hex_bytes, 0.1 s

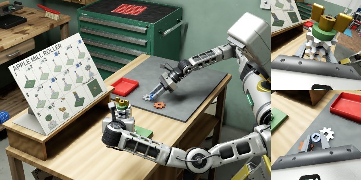R 86 954 1663, -74 65 -18, -24 0 97, 29. L -50 814 1234, 14 31 94, 99 0 -15, 57. Base. Camera 1008, 0 49 87, 100 1 0

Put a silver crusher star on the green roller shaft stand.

80286C8388068147FEDEE8008008008008008009DD800800800
